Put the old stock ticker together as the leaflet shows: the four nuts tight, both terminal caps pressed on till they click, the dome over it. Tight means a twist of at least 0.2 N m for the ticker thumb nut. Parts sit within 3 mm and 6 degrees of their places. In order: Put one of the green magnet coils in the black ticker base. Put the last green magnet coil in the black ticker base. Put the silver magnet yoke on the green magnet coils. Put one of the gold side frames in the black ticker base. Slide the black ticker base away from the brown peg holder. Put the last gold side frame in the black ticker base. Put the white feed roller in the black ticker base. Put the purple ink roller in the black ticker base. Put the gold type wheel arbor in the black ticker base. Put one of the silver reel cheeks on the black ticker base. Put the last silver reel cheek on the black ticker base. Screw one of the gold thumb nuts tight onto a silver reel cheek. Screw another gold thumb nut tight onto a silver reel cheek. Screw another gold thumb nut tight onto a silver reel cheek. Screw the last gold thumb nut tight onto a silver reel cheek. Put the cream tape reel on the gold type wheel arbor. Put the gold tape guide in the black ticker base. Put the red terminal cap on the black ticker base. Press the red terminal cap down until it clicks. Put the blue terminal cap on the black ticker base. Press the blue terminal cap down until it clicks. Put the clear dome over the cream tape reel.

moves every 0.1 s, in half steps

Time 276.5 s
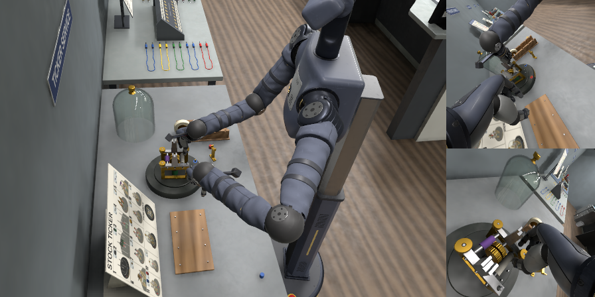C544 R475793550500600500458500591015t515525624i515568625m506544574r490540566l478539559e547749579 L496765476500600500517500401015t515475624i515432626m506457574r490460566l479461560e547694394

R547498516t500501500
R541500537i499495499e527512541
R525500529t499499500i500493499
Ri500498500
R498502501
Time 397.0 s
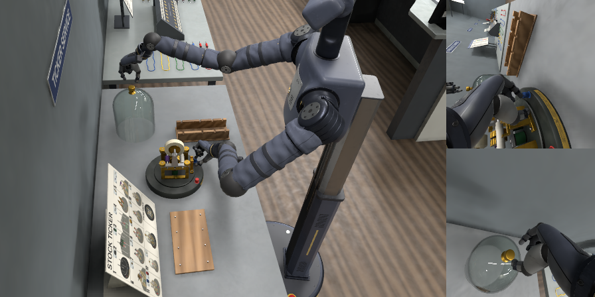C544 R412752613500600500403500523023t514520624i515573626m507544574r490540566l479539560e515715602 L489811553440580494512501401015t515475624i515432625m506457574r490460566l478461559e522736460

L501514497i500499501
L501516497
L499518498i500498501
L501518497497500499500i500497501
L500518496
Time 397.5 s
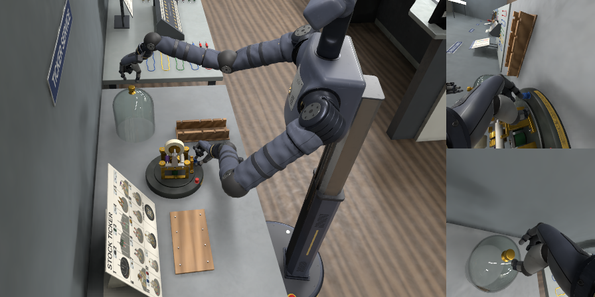C544 R412752613500600500403500523023t514520624i515573626m507544574r490540566l479539560e515715602 L489811553439579495512502401014t515475624i515434625m506457574r490460566l478461559e522737460

Li500495502
hold
hold
L500512496i501493501
L499504496
L499496498i501494501
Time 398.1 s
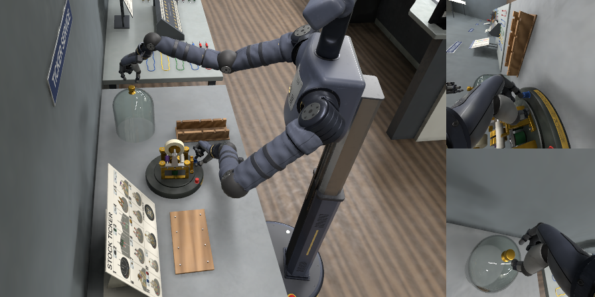C544 R412752613500600500403500523023t514520624i515573626m507544574r490540566l479539560e515715602 L489811553440579494512502401015t515475624i516432626m506456574r490460566l478461559e522737460

L500486500
L501472502
L500462500t499503500i499500499e480478493
L502444499t499505500i499499499e474470489
L499426496t500505500e471466481
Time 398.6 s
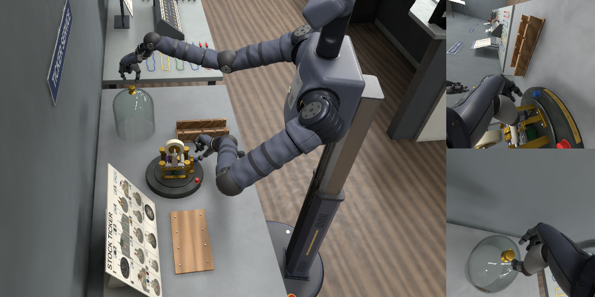C544 R412752613500600500403500523023t514520624i515573626m507544574r490540566l479539560e515715602 L490800553440580494511501401021t515478624i515428626m506456574r490460566l478461559e518732458

L494426474504492494500e478466461
L491438445507482486500
L491456424509476484500
L489474414510474483500
L488484410511472480500e520480421
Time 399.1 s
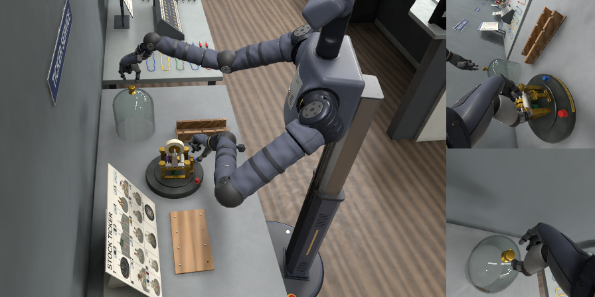C544 R412752613500600500403500523023t514520624i515573626m507544574r490540566l479539560e515715602 L487787535453588490530506405023t515480624i515427626m506456574r490460566l478461559e517725441

L488486410511472480500e521474423
L486484411510472481500e526472425
L488486410510472481500e529470428
L488486410511472480500e532466429
L487484408512472482500e533462433
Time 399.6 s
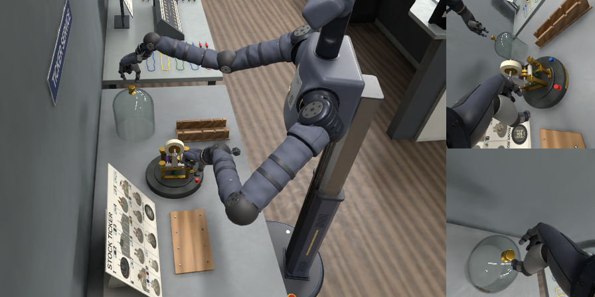C544 R412752613500600500403500523023t514520624i515573626m507544574r490540566l479539560e515715602 L484783510473596490556508417023t515480624i515427626m506456574r490460566l478461559e524717420

L487484408510472483500
L487484408510472481500
L488486410511472480500
L488486410511472480500
L488488412510474481500
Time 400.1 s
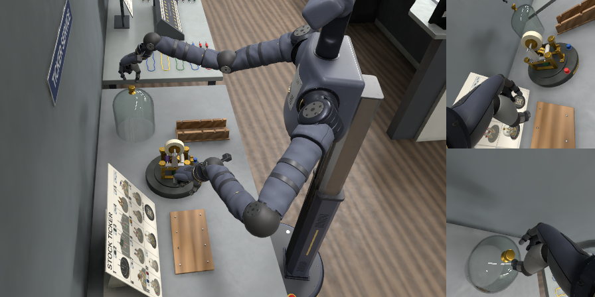C544 R412752613500600500403500523023t514520624i515573626m507544574r490540566l479539560e515715602 L482779485492600496577503436023t515480624i515427626m506456574r490460566l478461559e535705404

L487492419509476484500
L492510443506482489500
L498526473504492494500
L499524492501498497500
hold
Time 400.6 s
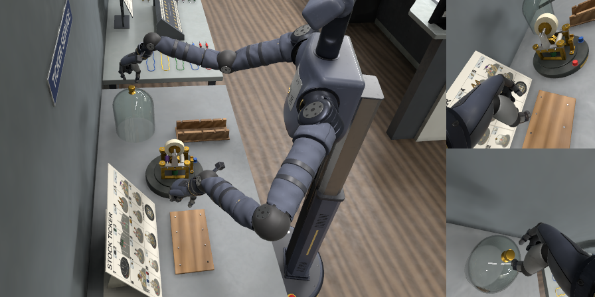C544 R412752613500600500403500523023t514520624i515573626m507544574r490540566l479539560e515715602 L480782475500600500583500445023t515480624i515427626m506456574r490460566l478461559e540701399

hold
hold
R504516499t501498500i500501500
R504534499
R504548499i500501500
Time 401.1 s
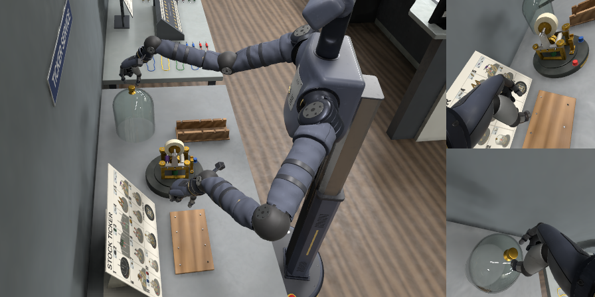C544 R412757613500600500403500523025t515519624i515574626m507544574r490540566l479539560e515716602 L480782475500600500583500445023t515480624i515427626m506456574r490460566l478461559e540701399

R502550499
R502546499
R500532500
R502516499
hold
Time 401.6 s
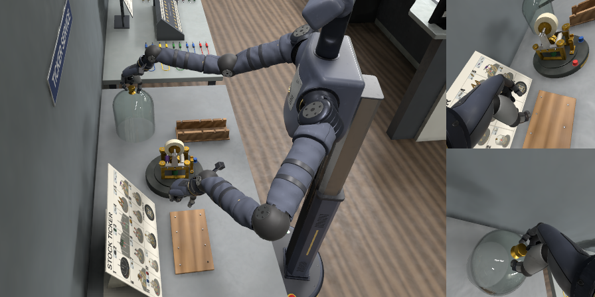C544 R413766612500600500403500523025t515519624i515575626m507544574r490540566l479539560e516718601 L480782475500600500583500445023t515480624i515427626m506456574r490460566l478461559e540701399

R500500500
Rt500504501i500495500
Rt500505500i500494500
Ri500494500
Rt500505500i500494500
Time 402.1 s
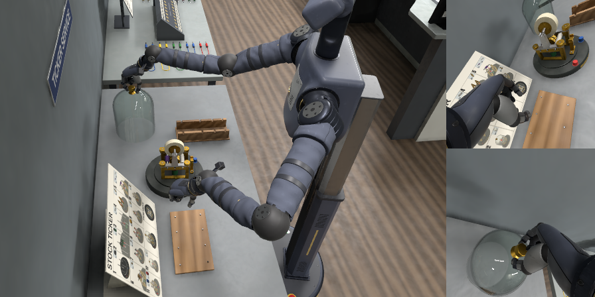C544 R413766612500600500403500523018t515523624i515569626m507544574r490540566l479539560e516718601 L480782475500600500583500445023t515480624i515427626m506456574r490460566l478461559e540701399

Ri500494500
Rt499504500i500494500
Rt499504500i500494500
Rt500505500i500499500
Rt500501500i500497499
Rt501507498i502490497m500500499l500500499
